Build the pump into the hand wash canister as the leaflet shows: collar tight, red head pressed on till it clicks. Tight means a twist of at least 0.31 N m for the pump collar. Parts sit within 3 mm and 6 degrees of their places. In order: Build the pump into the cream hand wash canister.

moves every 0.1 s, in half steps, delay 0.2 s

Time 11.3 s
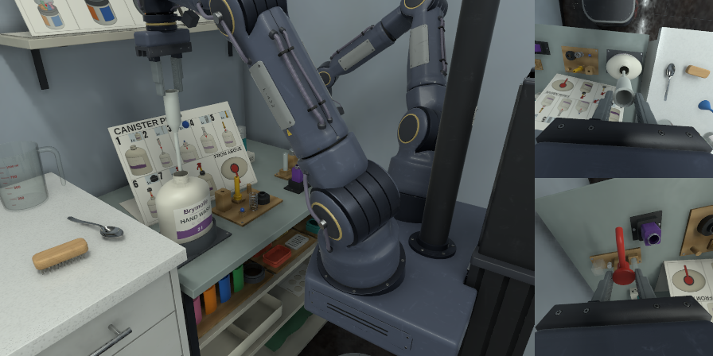C525 R529608558477595522432500426037e598506513 L442546461500600500436500423037e490500400

hold
hold
L501526496
L500554496
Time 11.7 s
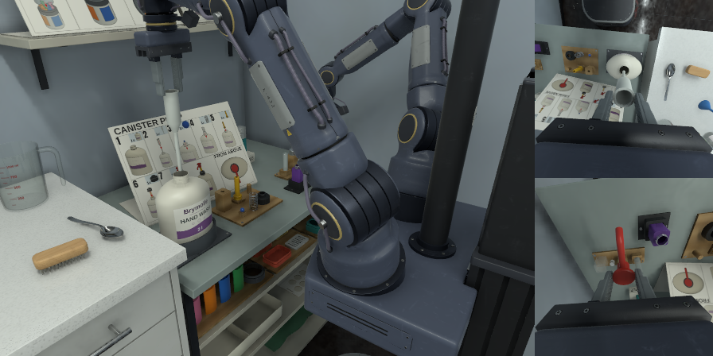C525 R530608559476595522434500425037e598506513 L442546461500600500436500423037e490500400

L500582496
R501498498500498500500 L500592496
L501590496
L501578496
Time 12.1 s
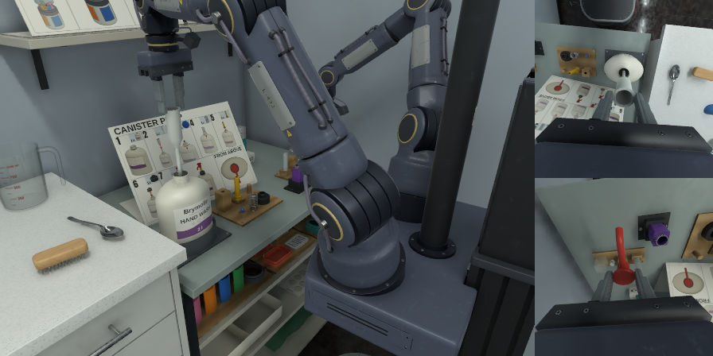C525 R530608559476595521435500424037e599506513 L441561460500600500436500423037e489500398

L501566496
L501558498
L501562498
L501570498
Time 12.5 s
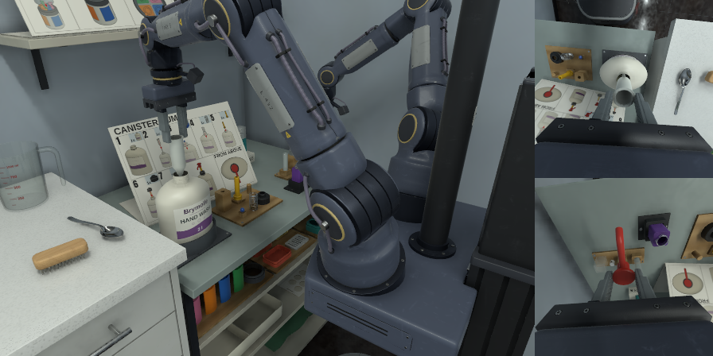C525 R530608559476595521435500424037e599506514 L442576460500600500436500423037e487501398

L501568496
L501562496
L501548498
L501534498
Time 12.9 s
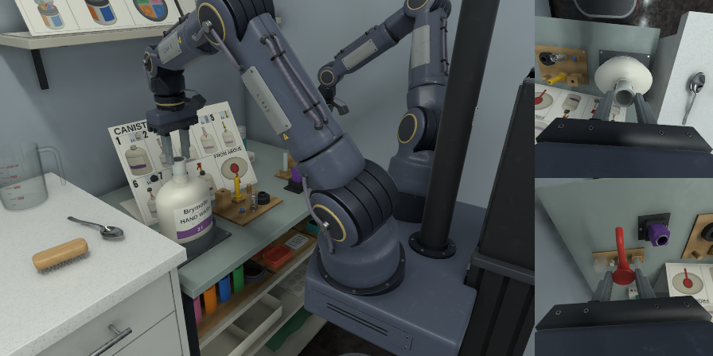C525 R530608559476595521435500424037e599506514 L442590460500600500436500423037e484503401

L501518498
hold
hold
hold
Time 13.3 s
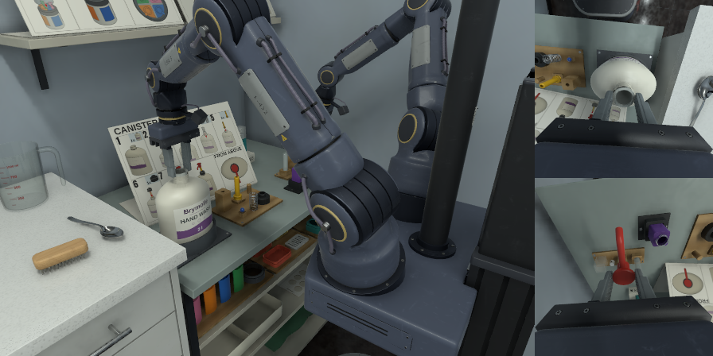C525 R530608559476595521435500424037e599506513 L442595460500600500436500423037e483504402

L501498498500500500510
L501498498500500500509
hold
hold
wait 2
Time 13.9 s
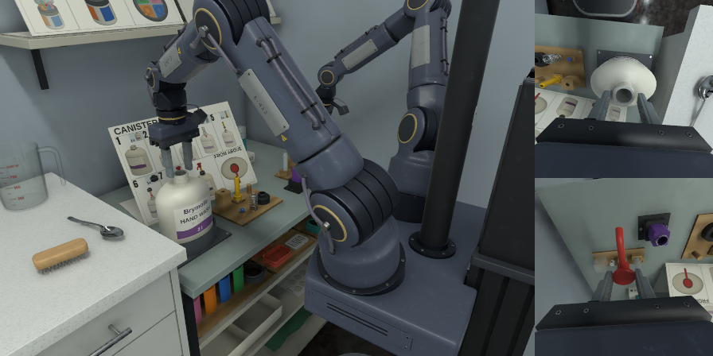C525 R530608559476595521435500424037e599506513 L441595460500600500436500423046e483504402

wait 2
L516478510502500501497
L533462525502500501493
L559472549
L576502566500500500489
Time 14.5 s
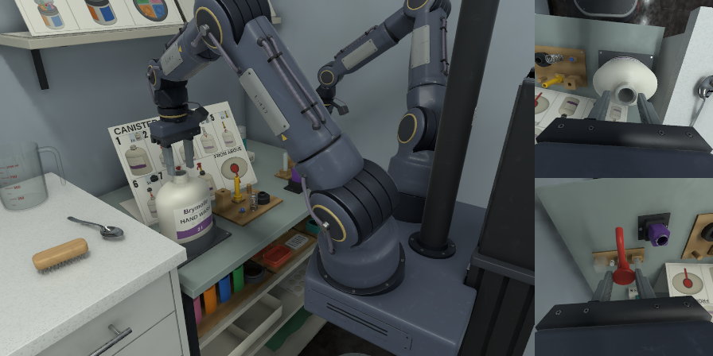C525 R530608559476595521435500424037e599506513 L444591463500600501436501423045e485503402

R501498498 L586526574
L584536573500500500496
L580552568
L571566562
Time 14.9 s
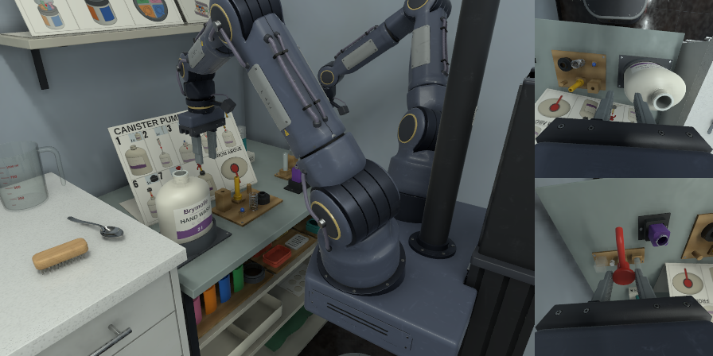C525 R530608559476595521435500424037e599506513 L460594477500600500436500423030e489504411

L557582549
L546594538
L533606525
L522608516
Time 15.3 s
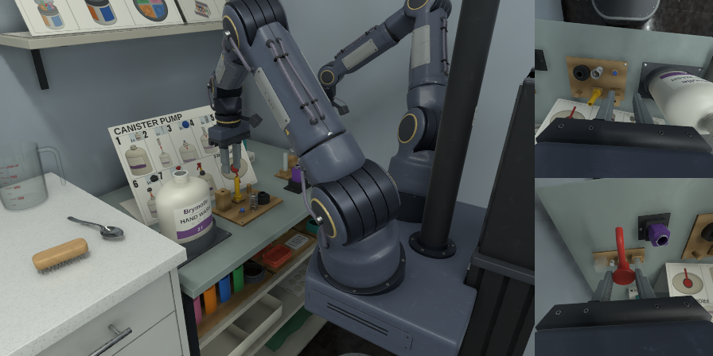C525 R531608559476595521435500424037e599506513 L473611488500600500436500423030e491510424

L512598509
L506576502
L501542498
hold
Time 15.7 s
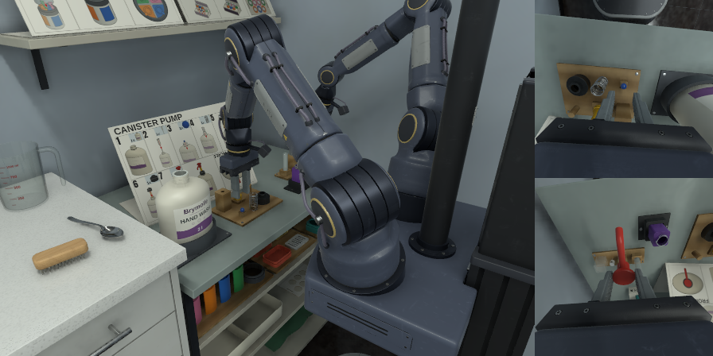C525 R530608559476595521435500424037e599506513 L476631491500600500436500423030e490520434

hold
hold
hold
L501516498
L501532498
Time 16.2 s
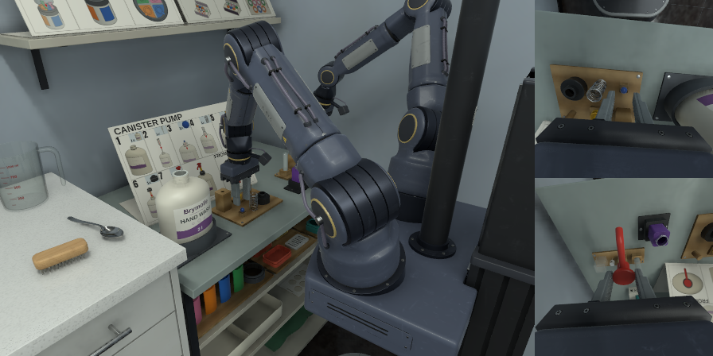C525 R531608559476595521435500424037e599506513 L476633491500600500436500423030e490521434

L499538497
L499532497499502502500
L501520498
L503506499500500500500
